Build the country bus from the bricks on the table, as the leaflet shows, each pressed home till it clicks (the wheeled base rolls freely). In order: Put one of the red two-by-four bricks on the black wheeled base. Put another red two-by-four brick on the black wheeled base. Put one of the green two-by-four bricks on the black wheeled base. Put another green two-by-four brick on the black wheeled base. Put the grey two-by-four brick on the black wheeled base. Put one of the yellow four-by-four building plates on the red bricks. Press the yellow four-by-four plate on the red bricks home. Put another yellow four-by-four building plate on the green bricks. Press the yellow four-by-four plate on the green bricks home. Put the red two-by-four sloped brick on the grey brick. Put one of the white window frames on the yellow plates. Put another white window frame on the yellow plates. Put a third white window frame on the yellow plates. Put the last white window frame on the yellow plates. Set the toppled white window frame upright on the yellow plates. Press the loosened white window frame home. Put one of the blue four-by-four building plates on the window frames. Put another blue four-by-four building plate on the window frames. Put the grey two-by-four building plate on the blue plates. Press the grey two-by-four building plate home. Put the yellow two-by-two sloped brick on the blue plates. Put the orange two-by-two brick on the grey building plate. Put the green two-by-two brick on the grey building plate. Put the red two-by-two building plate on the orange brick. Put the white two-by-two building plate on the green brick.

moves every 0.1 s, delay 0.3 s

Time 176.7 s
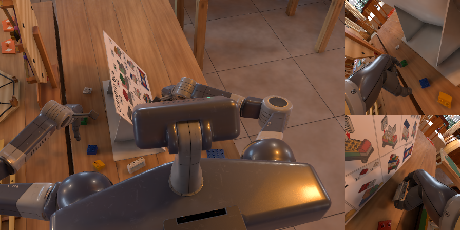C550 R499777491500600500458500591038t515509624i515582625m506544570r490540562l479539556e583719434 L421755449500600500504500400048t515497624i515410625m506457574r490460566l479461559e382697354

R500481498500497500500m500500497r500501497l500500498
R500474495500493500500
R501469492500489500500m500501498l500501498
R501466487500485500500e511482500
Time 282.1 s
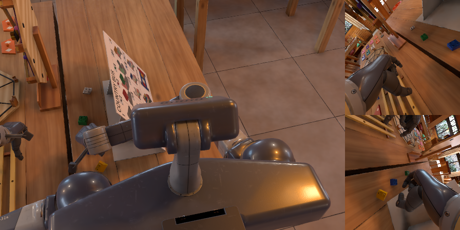C550 R438753427519595524422500562008t518529605i518560606m506545563r490542556l478541551e521701430 L377755428500600500504500400048t515497624i515410625m506457574r490460566l479461559e384701325

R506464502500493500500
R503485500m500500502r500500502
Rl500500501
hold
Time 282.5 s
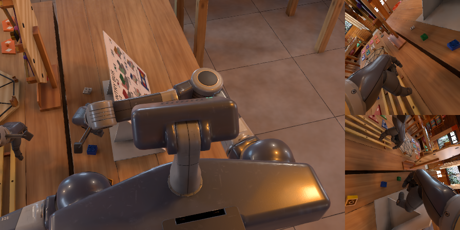C550 R440731429515595527413500549007t518531606i518562607m507543573r490540565l479539558e527690433 L377755428500600500504500400048t515497624i515410625m506457574r490460566l479461559e384702325

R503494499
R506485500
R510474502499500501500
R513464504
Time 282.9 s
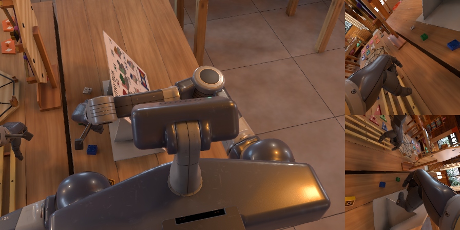C550 R440729429515595527413500549007t518531607i518563607m507543574r490540566l479539560e528688434 L377755428500600500504500400048t515497624i515410625m506457574r490460566l479461559e384702325

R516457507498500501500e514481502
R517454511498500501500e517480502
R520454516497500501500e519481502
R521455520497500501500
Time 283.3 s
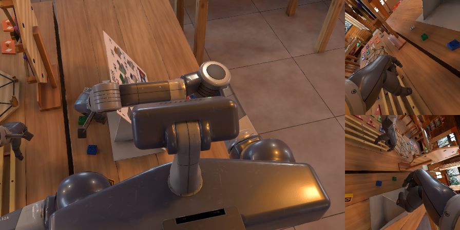C550 R444717430514596526412500548007t518531607i518563607m507543574r490540566l479539560e531684434 L377755428500600500504500400048t515497624i515410625m506457574r490460566l479461559e384702325

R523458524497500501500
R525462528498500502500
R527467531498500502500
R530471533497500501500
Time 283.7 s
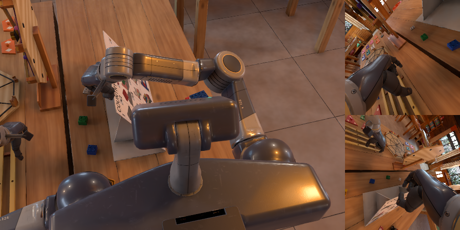C550 R452697438512597522412500548007t518531607i518563607m507543574r490540566l479539560e539676435 L377755428500600500504500400048t515497624i515410625m506457574r490460566l479461559e384702325

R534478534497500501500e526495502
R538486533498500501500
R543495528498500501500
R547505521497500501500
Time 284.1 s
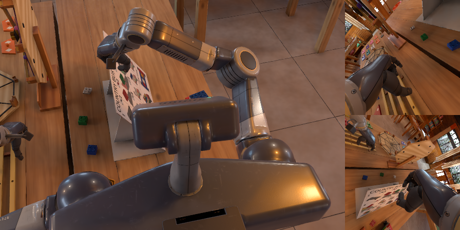C550 R466683453510598517412500548007t518531607i518563607m507543574r490540566l479539560e551672436 L377755428500600500504500400048t515497624i515410625m506457574r490460566l479461559e384702325

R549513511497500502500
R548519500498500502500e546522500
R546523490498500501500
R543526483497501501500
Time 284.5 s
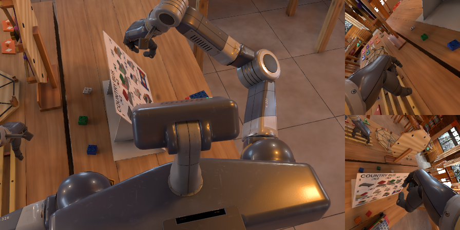C550 R483683463508599514412500548007t518531607i518563607m507543574r490540566l479539560e563676438 L377755428500600500504500400048t515497624i515410625m506457574r490460566l479461559e384702325

R540527479497500501500
R539527476497500501500
R538528474497500501500
R536529473497500501500e534531481
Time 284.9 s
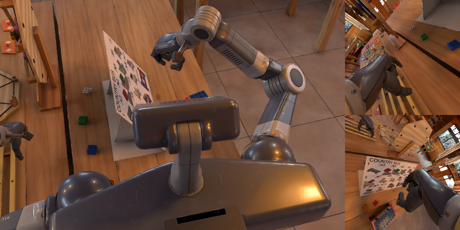C550 R502694458505599511413499548007t518531607i518563607m507543574r490540566l479539560e583687437 L377755428500600500504500400048t515497624i515410625m506457574r490460566l479461559e384702325

R535530473496500501500e533531477
R535531474496500501500
R534532476497500501500
R534534479497500501500
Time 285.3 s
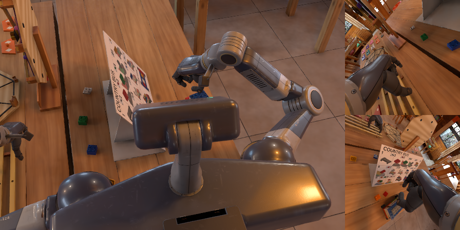C550 R518706446503600507413499548007t518531607i518563607m507543574r490540566l479539560e599701430 L377755428500600500504500400048t515497624i515410625m506457574r490460566l479461559e384702325

R532534483497500501500
R529532489497500500500
R523527494498500500500
R516520497
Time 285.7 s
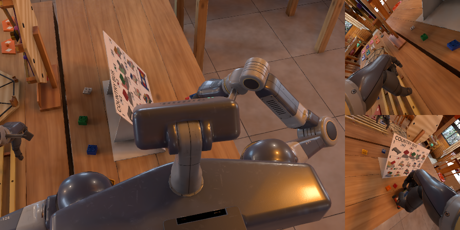C550 R532721437501600503413499549007t518531607i518563607m507543574r490540566l479539560e611719416 L377755428500600500504500400048t515497624i515410625m506457574r490460566l479461559e384702325

R509512498e503510485
R504505499
hold
hold
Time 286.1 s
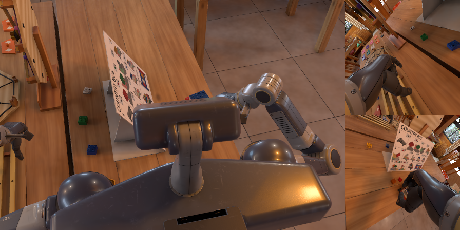C550 R541732434500600500413500549007t518531607i518563607m507543574r490540566l479539560e615733401 L377755428500600500504500400048t515497624i515410625m506457574r490460566l479461559e384702325

hold
hold
hold
R501500498
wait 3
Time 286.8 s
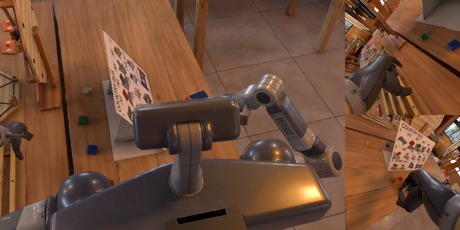C550 R541732434500600500413500549007t518531607i518563607m507543574r490540566l479539560e616734400 L377755428500600500504500400048t515497624i515410625m506457574r490460566l479461559e384702325

B496500505
B486500518
B473500536
B462499550
B456499557
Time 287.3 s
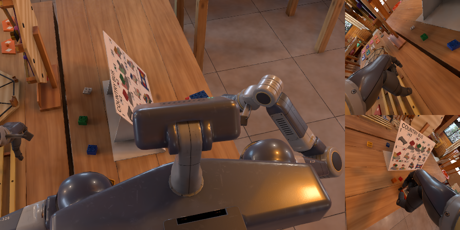C550 R541733434500600500412500548007t518531607i518563607m507543574r490540566l479539560e615734399 L377755428500600500505500400048t515497624i515410625m506457574r490460566l479461559e384702324

B456499557
B463499548
R500501504 B476499533
B490500514
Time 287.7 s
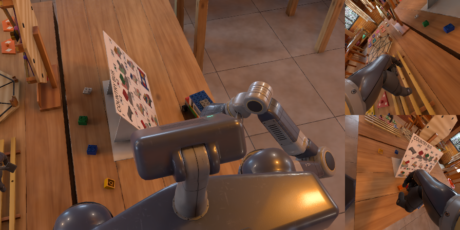C550 R530732419500600501406500534007t518531607i518563607m507543574r490540566l479539560e608734398 L368754387500600500521500402048t515497624i515410625m506457574r490460566l479461559e394702282

hold
R499501503499500500500
hold
R502499497
